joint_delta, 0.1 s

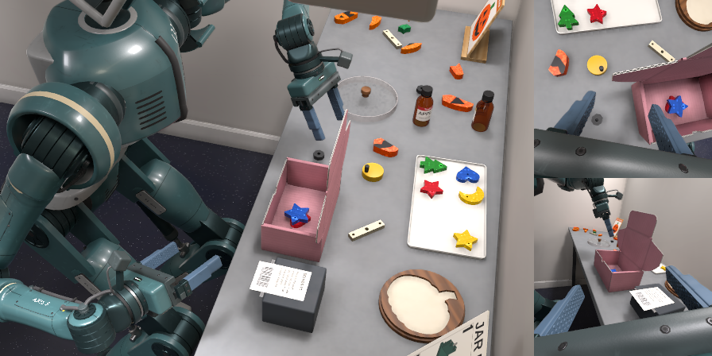R joints -31 25 38 129 -58 80 -95, 280 -243 164, 38 92 -7, 84 -32 43, 110. L joints 85 66 -86 139 -116 75 61, 396 190 146, 45 -15 -88, -27 -96 3, 72. Torso joints 262. Base. Camera 662 -921 1127, -24 66 -71, 94 35 1

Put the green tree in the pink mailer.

R500500500500500500501500 L474596499445549400288500 B500500500
